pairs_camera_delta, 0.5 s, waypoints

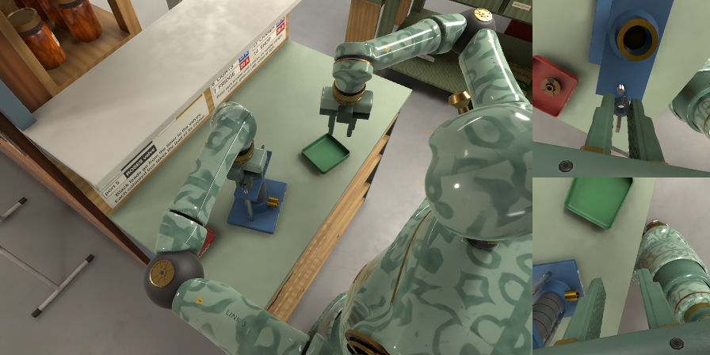R 185 -118 876, 5 52 85, 98 14 -15, 34. L -52 11 837, 5 53 85, 96 21 -19, 15. Base. Camera 942, -5 -52 -85

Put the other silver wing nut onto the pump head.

R: position x=+0 y=+0 z=+0 | L: position x=+1 y=+2 z=+6 rotation rx=+0.1 ry=+0.0 rz=+0.0 grip=-15 | base forward=+0 left=+0 turn_left=+0.0
